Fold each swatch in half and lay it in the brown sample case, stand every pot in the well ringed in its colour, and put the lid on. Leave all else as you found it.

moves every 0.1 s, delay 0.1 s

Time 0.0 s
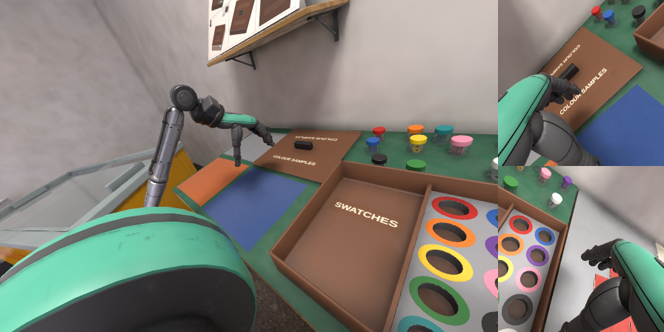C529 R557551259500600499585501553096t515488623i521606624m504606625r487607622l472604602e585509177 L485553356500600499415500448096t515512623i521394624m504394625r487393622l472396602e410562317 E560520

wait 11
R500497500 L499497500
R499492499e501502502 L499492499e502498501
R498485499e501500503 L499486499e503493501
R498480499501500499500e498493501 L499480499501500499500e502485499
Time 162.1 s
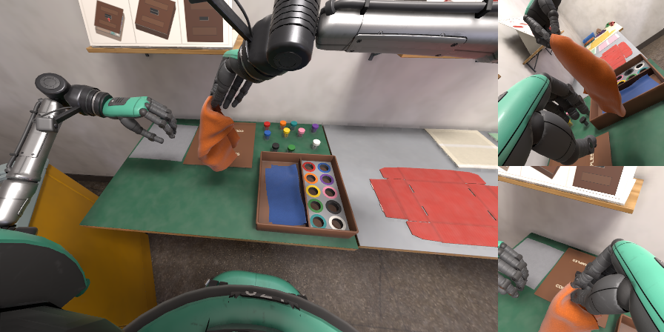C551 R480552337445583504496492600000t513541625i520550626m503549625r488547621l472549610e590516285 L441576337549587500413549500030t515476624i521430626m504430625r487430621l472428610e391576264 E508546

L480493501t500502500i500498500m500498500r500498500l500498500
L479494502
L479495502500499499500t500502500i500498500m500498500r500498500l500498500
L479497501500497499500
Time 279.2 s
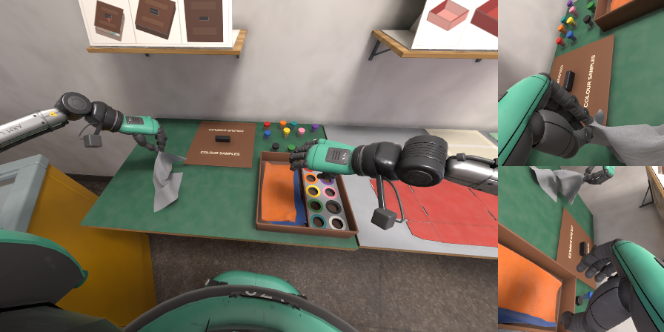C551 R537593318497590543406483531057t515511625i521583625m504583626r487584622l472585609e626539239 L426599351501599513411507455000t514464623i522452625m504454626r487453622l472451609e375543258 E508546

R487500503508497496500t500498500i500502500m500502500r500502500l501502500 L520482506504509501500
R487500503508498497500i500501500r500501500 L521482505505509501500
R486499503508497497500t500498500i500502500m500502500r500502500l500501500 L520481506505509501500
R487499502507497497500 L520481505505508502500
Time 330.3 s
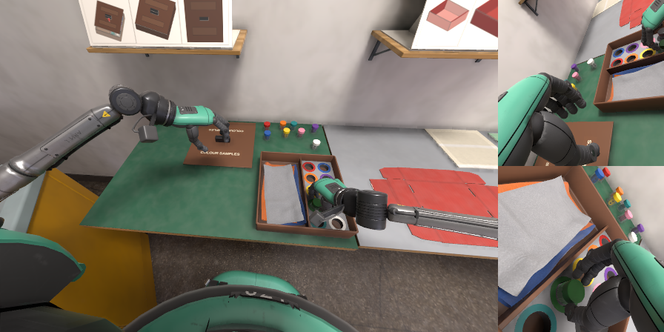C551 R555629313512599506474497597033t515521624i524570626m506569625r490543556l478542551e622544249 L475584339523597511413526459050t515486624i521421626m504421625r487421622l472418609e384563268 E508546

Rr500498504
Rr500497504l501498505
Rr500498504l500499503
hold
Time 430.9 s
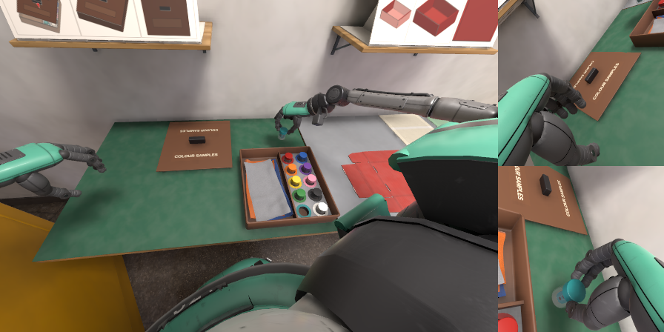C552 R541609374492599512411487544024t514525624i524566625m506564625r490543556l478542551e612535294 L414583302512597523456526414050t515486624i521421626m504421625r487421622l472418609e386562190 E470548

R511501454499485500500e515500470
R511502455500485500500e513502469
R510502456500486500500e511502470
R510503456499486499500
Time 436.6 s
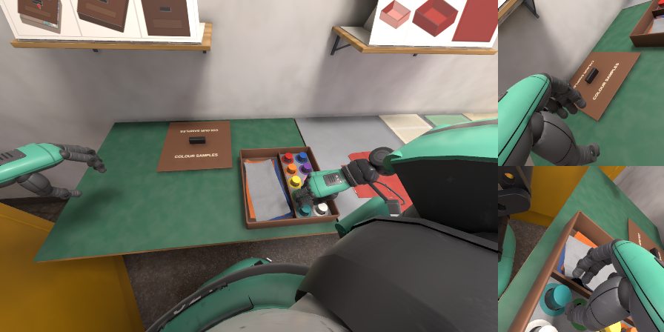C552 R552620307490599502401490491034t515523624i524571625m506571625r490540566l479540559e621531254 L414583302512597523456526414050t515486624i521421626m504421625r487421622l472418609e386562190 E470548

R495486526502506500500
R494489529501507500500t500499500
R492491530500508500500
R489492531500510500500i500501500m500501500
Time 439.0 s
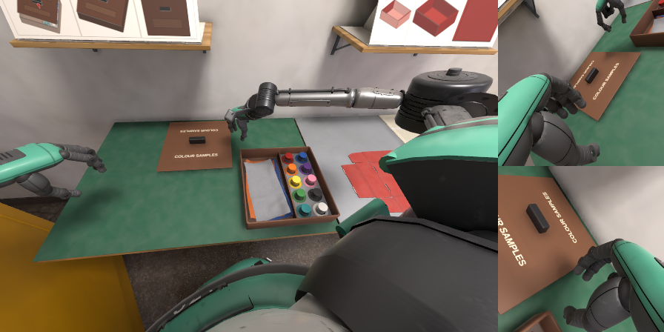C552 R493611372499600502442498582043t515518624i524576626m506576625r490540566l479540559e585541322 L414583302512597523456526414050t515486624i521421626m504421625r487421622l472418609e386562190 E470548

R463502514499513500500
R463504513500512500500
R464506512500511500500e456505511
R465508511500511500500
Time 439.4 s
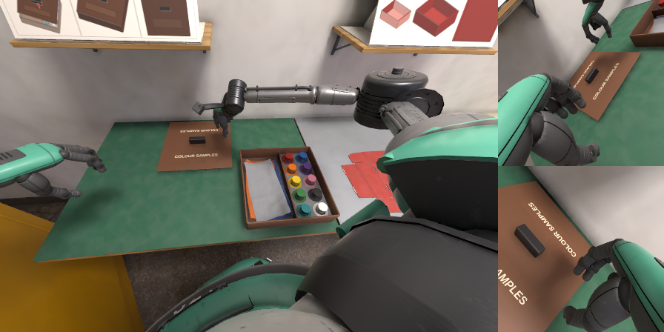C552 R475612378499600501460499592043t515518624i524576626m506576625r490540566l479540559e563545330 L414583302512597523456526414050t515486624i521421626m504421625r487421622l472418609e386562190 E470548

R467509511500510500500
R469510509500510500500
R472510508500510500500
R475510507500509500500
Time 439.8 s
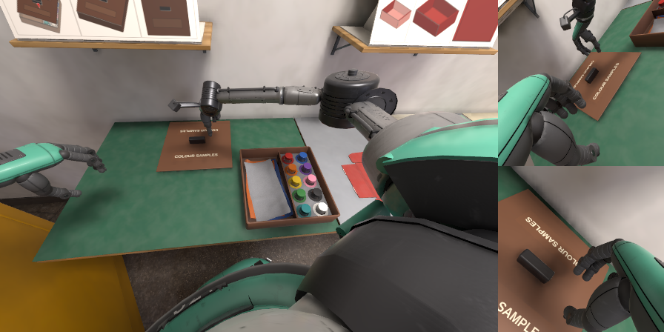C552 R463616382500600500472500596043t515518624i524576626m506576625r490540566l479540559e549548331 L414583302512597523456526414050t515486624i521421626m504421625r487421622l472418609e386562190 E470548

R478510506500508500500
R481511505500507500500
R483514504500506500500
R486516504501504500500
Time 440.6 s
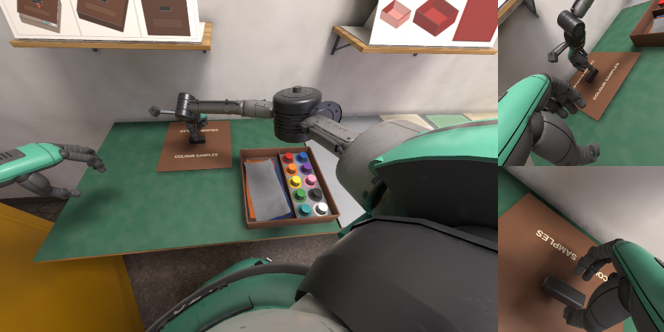C552 R449626386500600499489501599043t515518624i524576626m506576625r490540566l479540559e526554325 L414583302512597523456526414050t515486624i521421626m504421625r487421622l472418609e386562190 E470548

hold
hold
R501504501
R500509502
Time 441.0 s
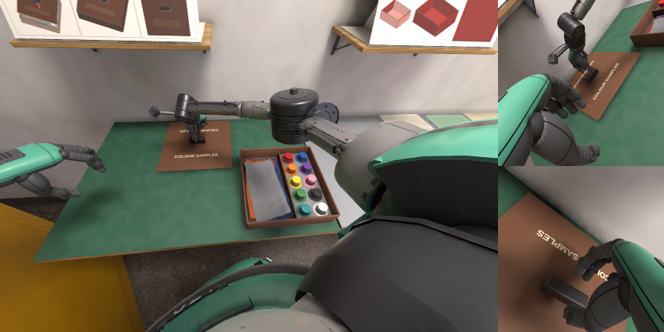C552 R449627386500600500490500599043t515518624i524576626m506576625r490540566l479540559e525555325 L414583302512597523456526414050t515486624i521421626m504421625r487421622l472418609e386562190 E470548

R500513502
R500514502
R501514501
R500512500
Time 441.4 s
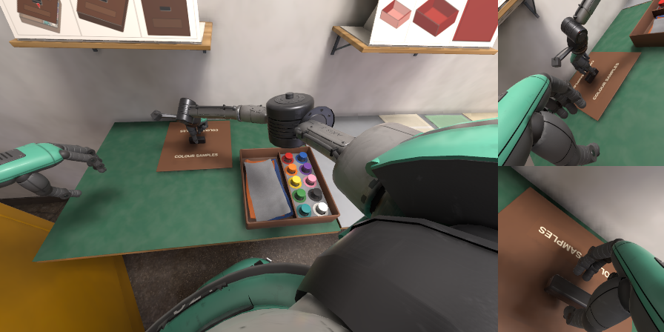C552 R449632387500600499490501599043t515518624i524576626m506576625r490540566l479540559e523557324 L414583302512597523456526414050t515486624i521421626m504421625r487421622l472418609e386562190 E470548

hold
R500503500
R501500500
Rt500505500i500494500m500495500
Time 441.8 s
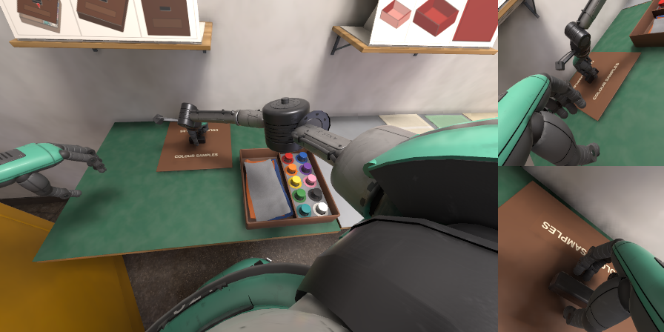C552 R449635387500600500490500599043t515518624i524576626m506576625r490540566l479540559e522558323 L414583302512597523456526414050t515486624i521421626m504421625r487421622l472418609e386562190 E470548

hold
Rt500505500i500494500m500495500
Rt500504500i500494500m500495500
Rt500504500i500494500m500495500
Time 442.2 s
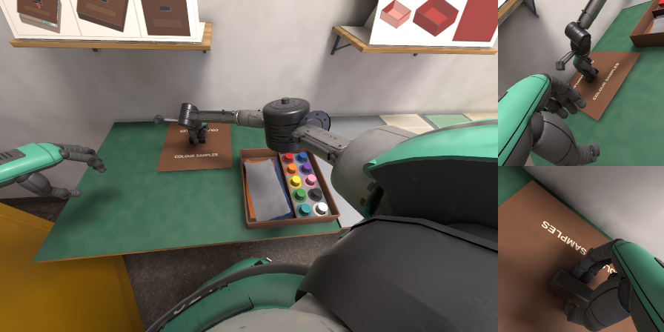C552 R449635387500600500490500599033t515523624i524570626m506571625r490540566l479540559e522558323 L414583302512597523456526414050t515486624i521421626m504421625r487421622l472418609e386562190 E470548

Rt500504500i500494500m500495500
Rt500504500i500494500m500495500
Rt500505500i500494500m500495500
Rt500505500i500494500m500495500
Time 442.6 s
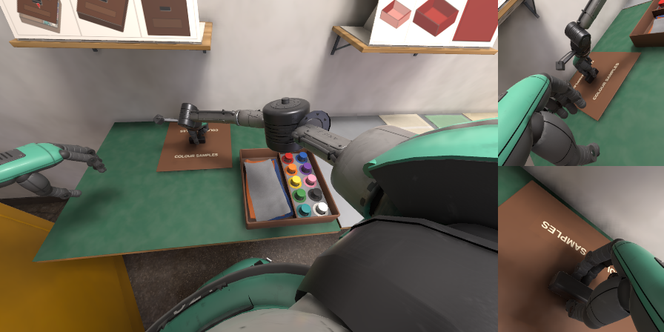C552 R449635387500600500490500599022t515527624i524563626m506565625r490540566l479540559e522558323 L414583302512597523456526414050t515486624i521421626m504421625r487421622l472418609e386562190 E470548

Rt500500499i499499499m500495500
Rt501508498i499494498m500497499
Rt502522493i498488495m499492495r500500498l500500498
Rt504533487i497482493m499486492r500500497
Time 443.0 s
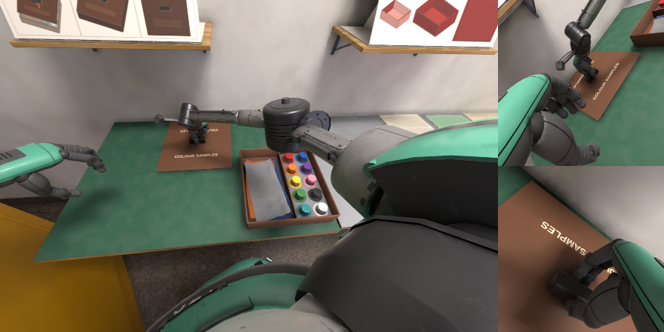C552 R449635387500600500490500599019t515527624i524561626m507562626r490540566l479540559e522558323 L414583302512597523456526414050t515486624i521421626m504421625r487421622l472418609e386562190 E470548

Rt504535485i496481493m499485492l500500497
Rr500500497
Ri497481492r500500497l501501498
Rr500500497l501501498
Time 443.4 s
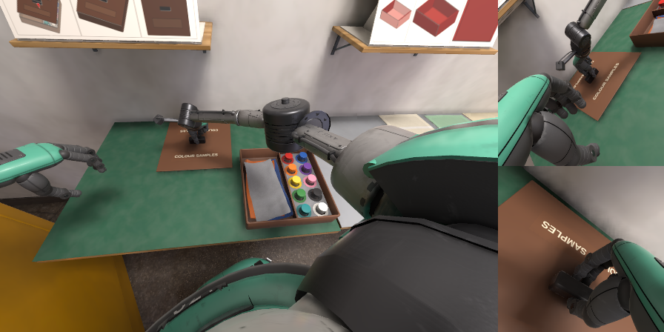C552 R449635387500600500490500599016t515530624i523561626m506561625r490540563l479540556e522558323 L414583302512597523456526414050t515486624i521421626m504421625r487421622l472418609e386562190 E470548

Rm499485493r500500497l500501498
hold
Rr500501497l500500498
hold
R500497500
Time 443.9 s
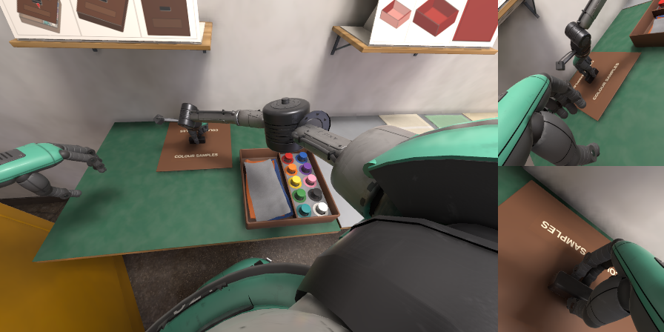C552 R449635387500600500490500599016t515530624i525560626m506561625r491541558l479541553e522558323 L414583302512597523456526414050t515486624i521421626m504421625r487421622l472418609e386562190 E470548

R500493500r499501499l500501499e502493503
R500488500
R500484500
R500482499r500501499l500500499
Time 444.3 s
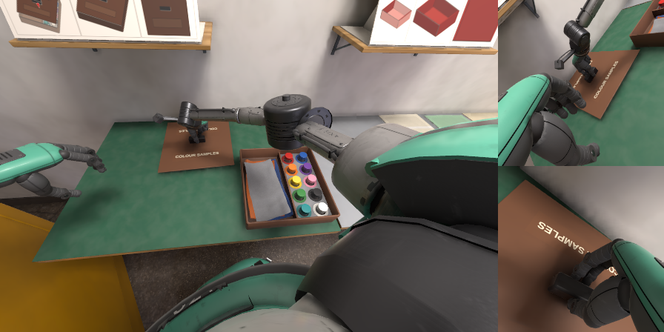C552 R449633387500600500490500599016t514530624i525560625m506561625r490542557l478542552e523557323 L414583302512597523456526414050t515486624i521421626m504421625r487421622l472418609e386562190 E470548

R500482499
R500481498
R500481495
R501480490
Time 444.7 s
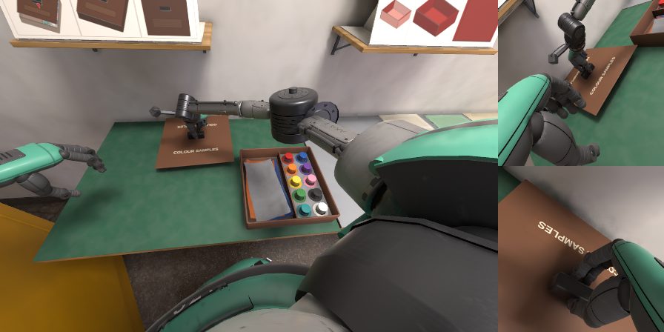C552 R449626387500600500490500599016t514530624i525560625m506561625r490542556l478542551e525554325 L414583302512597523456526414050t515486624i521421626m504421625r487421622l472418609e386562190 E470548

R502481487
R502481484
R502484483
R502485483
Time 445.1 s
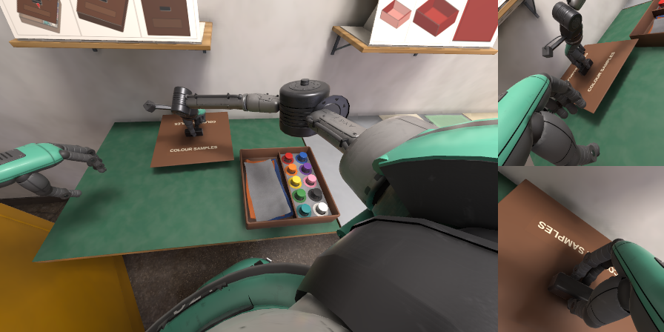C552 R449619382500600500490500599016t514530624i525560625m506561625r490542556l478542551e530551328 L414583302512597523456526414050t515486624i521421626m504421625r487421622l472418609e386562190 E470548

R503487484e509492504
R505489485t506534485i495481492m499484492r500501500
R506491485
R507492485
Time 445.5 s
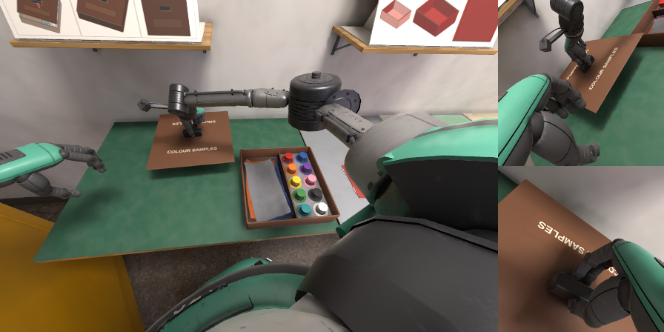C552 R451614375500600500490500599016t514530624i525560625m506561625r490542556l478542551e535548329 L414583302512597523456526414050t515486624i521421626m504421625r487421622l472418609e386562190 E470548

R507492486
R507494487
R506495489
R505497492
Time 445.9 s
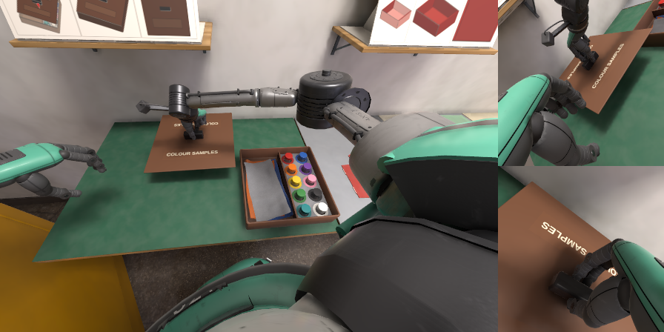C552 R453612370500600500490500599016t515530624i524560626m505561625r490543556l478542551e539547330 L414583302512597523456526414050t515486624i521421626m504421625r487421622l472418609e386562190 E470548

hold
hold
hold
B500500496
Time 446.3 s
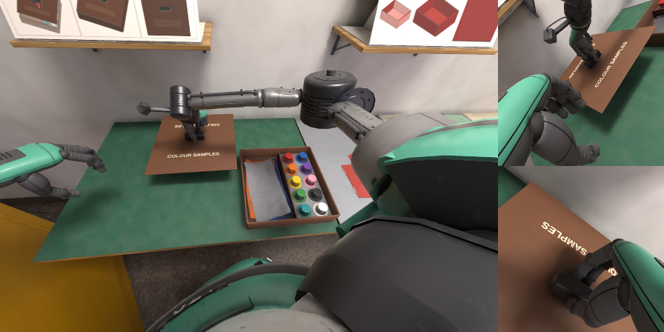C552 R455611368500600499490501599016t515530624i524560626m505561625r490543556l478542551e541547330 L414583302512597523456526414050t515486624i521421626m504421625r487421622l472418609e386562190 E470548

R500498499 B499499486
B497497470
B495495455
B494494442
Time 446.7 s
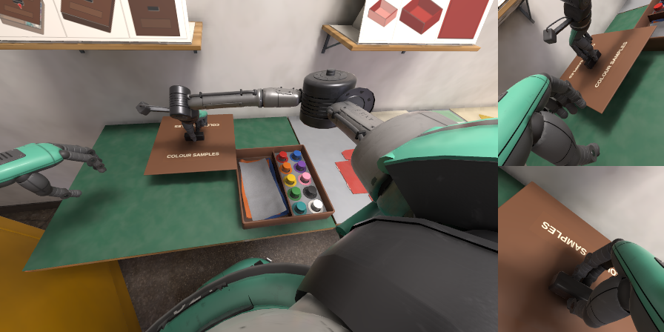C552 R455611368500600499490501599016t515530624i524560626m505561625r490543556l478542551e539547331 L414583302512597523456526414050t515486624i521421626m504421625r487421622l472418609e387562188 E470548

B494493432
B493493426
B493493425
B493494427
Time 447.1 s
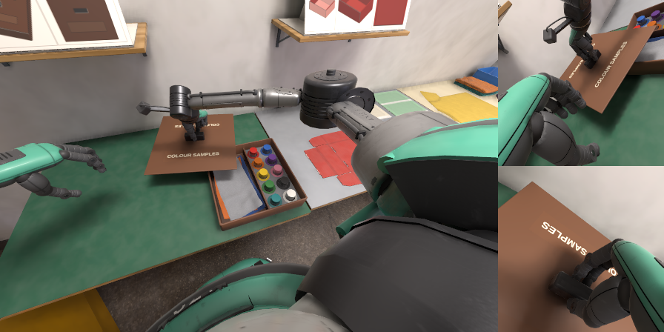C552 R455611368500600499490501599016t515530624i524560626m505561625r490543556l478542551e537547331 L414583302512597523456526414050t515486624i521421626m504421625r487421622l472418609e387562186 E470548

B494494433
R500498499501500500500 B494494443
B496495456
B497497471
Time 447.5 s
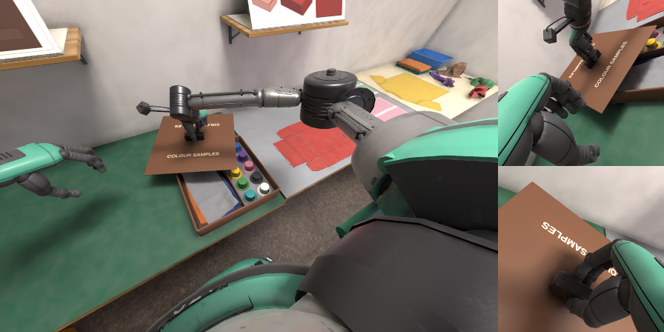C552 R455611367500600500490500599016t515530624i524560626m505561625r490543556l478542551e539547331 L414583302512597523456526414050t515486624i521421626m504421625r487421622l472418609e386562188 E470548

R499499500 B499499487
hold
hold
Rt504534485m500485493
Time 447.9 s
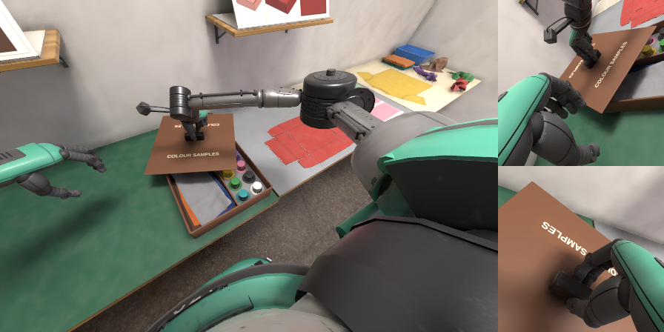C552 R455611368500600500490500599016t515530624i524560626m505561625r490543556l478542551e541547330 L414583302512597523456526414050t515486624i521421626m504421625r487421622l472418609e386562190 E470548

hold
hold
R503498496500498500500
R504499492500497500500
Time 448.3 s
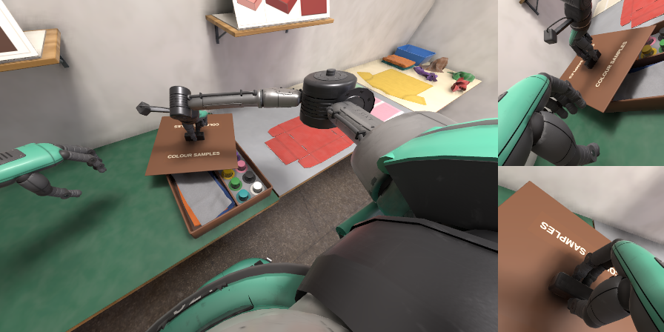C552 R455611368500600500490500599016t514530624i524560626m505561625r490543556l478542551e541547330 L414583302512597523456526414050t515486624i521421626m504421625r487421622l472418609e386562190 E470548

R506499490500496500500
R508499489500495500500
R510498488500494500500
R510499485500493500500
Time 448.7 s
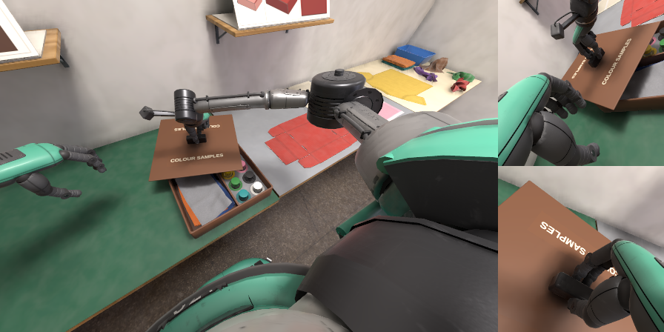C552 R458611363500600500482500598016t514530624i524560626m505561625r490543556l478542551e547547331 L414583302512597523456526414050t515486624i521421626m504421625r487421622l472418609e386562190 E470548

R510499484499493501500
R511500484499493501500
R511499483500492500500
R512499482500492500500e518496499
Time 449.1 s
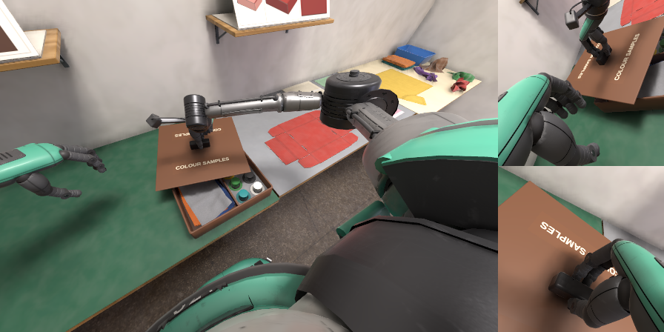C552 R462611357499600500474500596016t514530624i524560626m505561625r490543556l478542551e552548330 L414583302512597523456526414050t515486624i521421626m504421625r487421622l472418609e386562190 E470548

R512499481500492500500e518495499
R513500481499492500500
R513500481499492500500
R514500481499492500500
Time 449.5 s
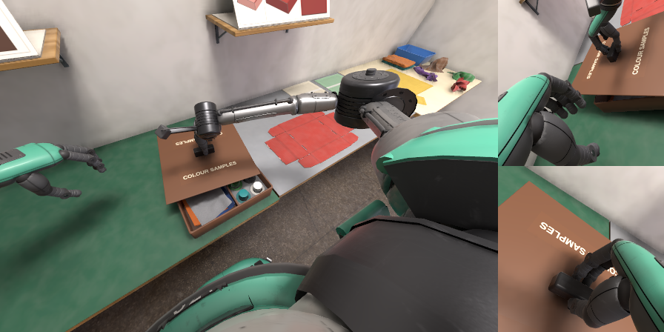C552 R467611349499600499461500592016t514530624i524560626m505561625r490543556l478542551e562546330 L414583302512597523456526414050t515486624i521421626m504421625r487421622l472418609e386562190 E470548

R514501480500492500500
R513502480500493500500
R512502482500493500500
R510503485500494500500
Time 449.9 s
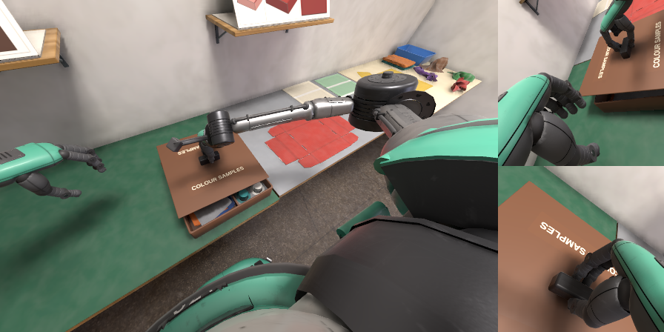C552 R472612341499600499453500588016t514530624i524560626m505561625r490543556l478542551e567546328 L414583302512597523456526414050t515486624i521421626m504421625r487421622l472418609e386562190 E470548

R509504488500495500500
R507505489499496500500
R505507492499497500500e505499498
R504508494e502500499
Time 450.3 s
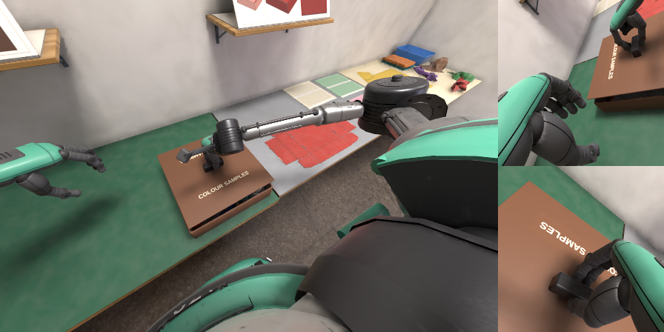C552 R475615336499600498447501585016t514530624i524560626m505561625r490543556l478542551e572547326 L414583302512597523456526414050t515486624i521421626m504421625r487421622l472418609e386562190 E470548

R502505497e501499500
hold
hold
hold
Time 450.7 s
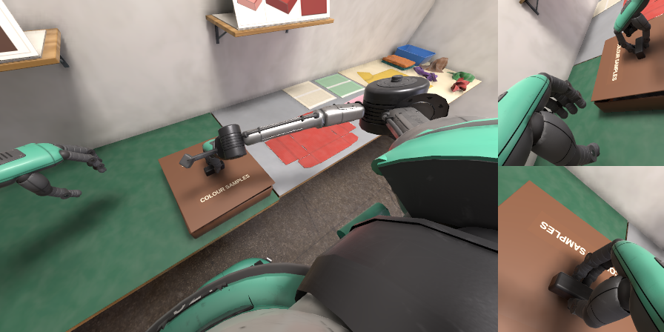C552 R476617335499600498446501584016t514530624i524560626m505561625r490543556l478542551e573547326 L414583302512597523456526414050t515486624i521421626m504421625r487421622l472418609e386562190 E470548

R500499500
R500500500
R500501500501501500500
R500501499
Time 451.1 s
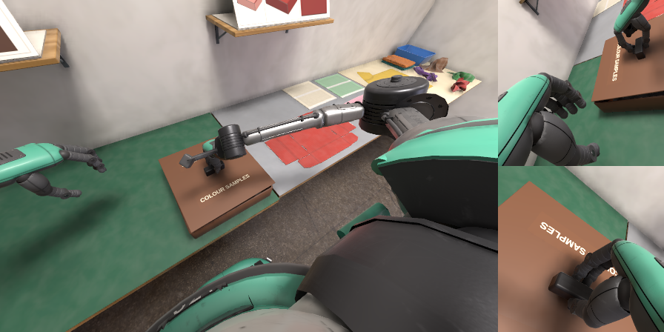C552 R476617336499600498446501584016t514530624i524560626m505561625r490543556l478542551e573547326 L414583302512597523456526414050t515486624i521421626m504421625r487421622l472418609e386562190 E470548

R499501499501501499500
R499501499
R499501499501501500500
R500501499501501500500
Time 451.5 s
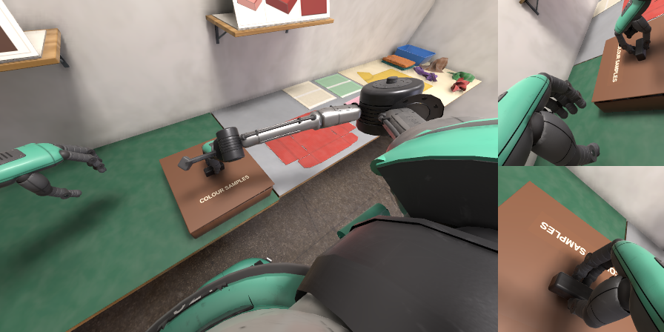C552 R476618335499600500448500585016t514530624i524560626m505561625r490543556l478542551e571548327 L414583302512597523456526414050t515486624i521421626m504421625r487421622l472418609e386562190 E470548

hold
R500500500500501499500
hold
hold
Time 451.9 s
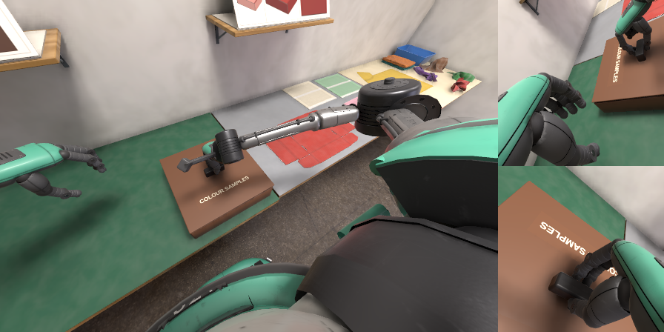C552 R476619335500600500449500586016t514530624i524560626m505561625r490543556l478542551e571548327 L414583302512597523456526414050t515486624i521421626m504421625r487421622l472418609e386562190 E470548

R500499499
hold
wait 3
R500500499500500501500
R500501499
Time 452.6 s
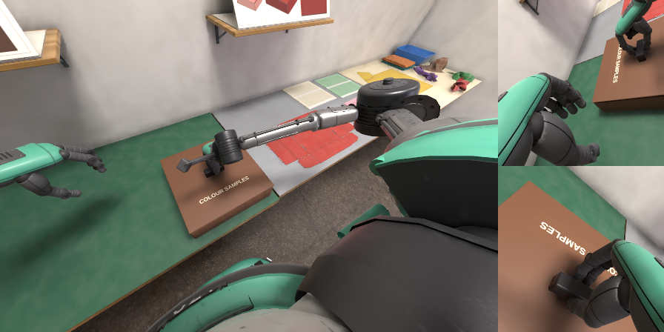C552 R476619335500600500449500586016t514530624i524560626m505561625r490543556l478542551e570548327 L414583302512597523456526414050t515486624i521421626m504421625r487421622l472418609e386562190 E470548

R500501499
R500501500
R500502500
R500502500
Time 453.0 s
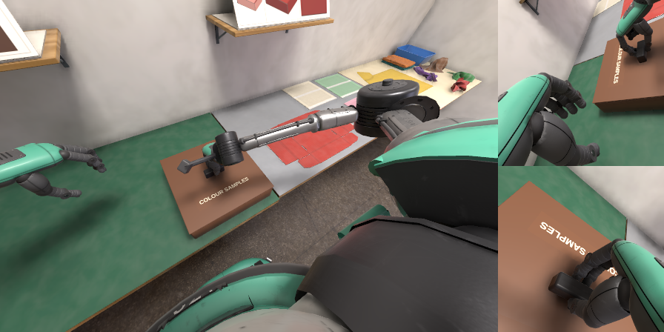C552 R476620335499600500449500586016t514530624i524560626m505561625r490543556l478542551e571549327 L414583302512597523456526414050t515486624i521421626m504421625r487421622l472418609e386562190 E470548

R500501500
R500500500
R500501500
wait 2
R500502500
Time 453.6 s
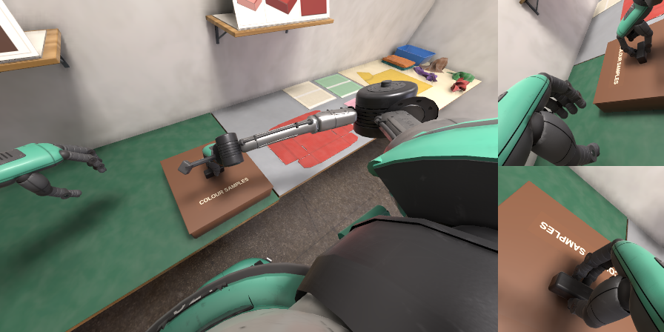C552 R475621335499600500449500586016t514530624i524560626m505561625r490543556l478542551e570549327 L414583302512597523456526414050t515486624i521421626m504421625r487421622l472418609e386562190 E470548

R500503500
hold
R501504499
R501505500
R501506500
R501507500
R501508499
hold
R501509499
hold
hold
R502509499
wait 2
R502507499
R502505499
R502503499
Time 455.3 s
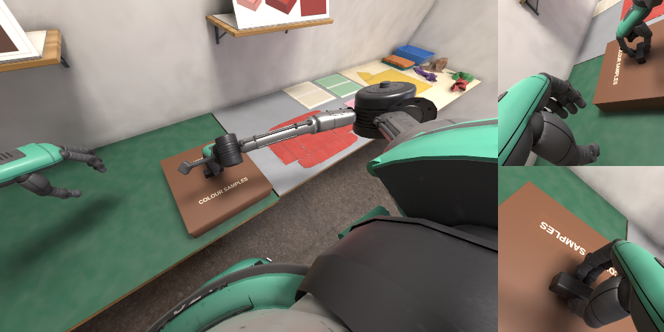C552 R475621336499600501449499586015t514530624i524560626m505561625r490543556l478542551e570550327 L414583302512597523456526414050t515486624i521421626m504421625r487421622l472418609e386562190 E470548

R502501499
R502500499
R502499499
R501498499
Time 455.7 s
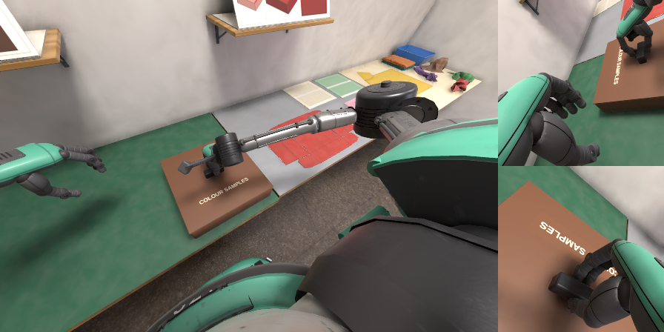C552 R476621335499600500449500586016t514530624i524560626m505561625r490543556l478542551e571550327 L414583302512597523456526414050t515486624i521421626m504421625r487421622l472418609e386562190 E470548

R500497499t506534486i496480492m500484492
R500496500
R500496500
R500497500
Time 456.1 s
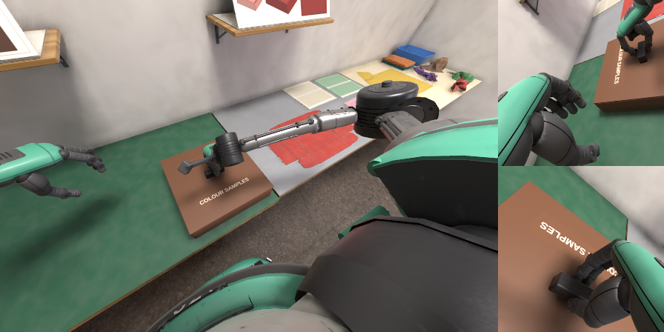C552 R476620335499600500449500586016t514530624i521560626m506561625r490543556l478542551e571549326 L414583302512597523456526414050t515486624i521421626m504421625r487421622l472418609e386562190 E470548

hold
hold
hold
R500500500
R500501500
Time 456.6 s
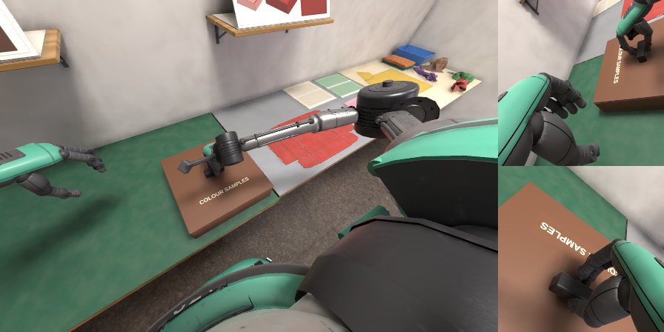C552 R476620335499600500449500586016t514530624i521560626m506561625r490543556l478542551e571549326 L414583302512597523456526414050t515486624i521421626m504421625r487421622l472418609e386562190 E470548

R500501499
R500502499
R500503499
R500501500
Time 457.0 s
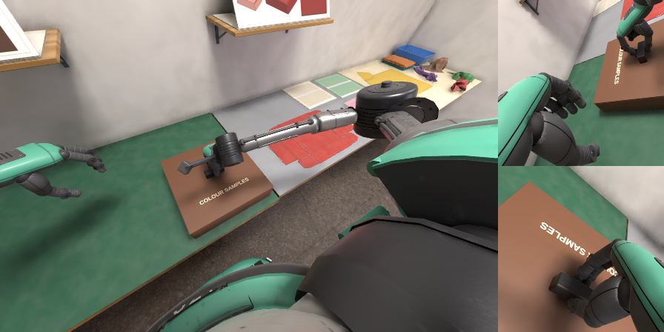C552 R476621335499600500449500586016t514530624i521560626m506561625r490543556l478542551e571550327 L414583302512597523456526414050t515486624i521421626m504421625r487421622l472418609e386562190 E470548

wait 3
Rt504526490i500485495m499488494
Rt501509498i500495499m500496499
Rt500499500i499500500m500501500
Rt500499500i499501500
Rt500499500i499502500m500502500
Rt500498500i499502500m500502500
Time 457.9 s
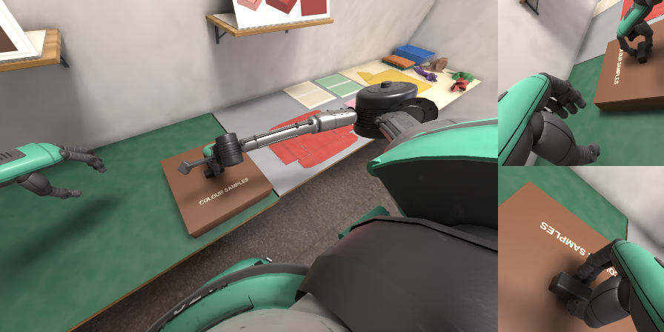C552 R476621335499600500449500586020t513528624i521562626m506563625r490543556l478542551e571550327 L414583302512597523456526414050t515486624i521421626m504421625r487421622l472418609e386562190 E470548

Rt501495500i500506500m500506500r500499501l500499501
Rt501491499i501511499m500510499r500500503
Rt501491500i502512499m500511500r500499504l500499504
Rt501494500i502508499r500497504
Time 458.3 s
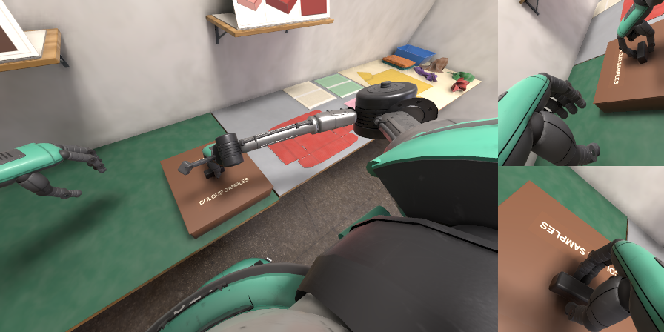C552 R476621335499600500449500586035t514521624i521571626m506571625r490543558l478541552e570550327 L414583302512597523456526414050t515486624i521421626m504421625r487421622l472418609e386562190 E470548

Ri502504500r500498506l501499506
hold
R500498500i501500500l501499504
R500492500r500500502
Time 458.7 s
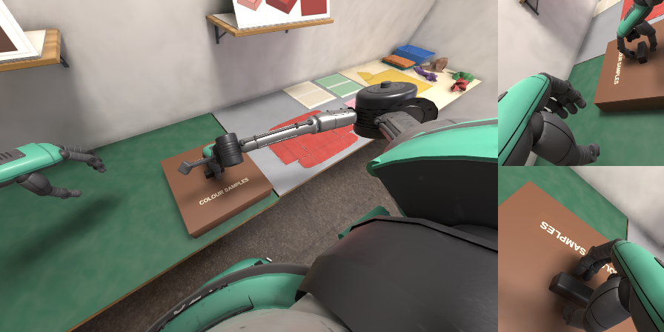C552 R476621335499600500449500586044t515517624i523577625m506576625r490540564l479539558e570550327 L414583302512597523456526414050t515486624i521421626m504421625r487421622l472418609e386562190 E470548

R500485500
R500479500
R501476500500499500500e504487501
R504474501501496500500
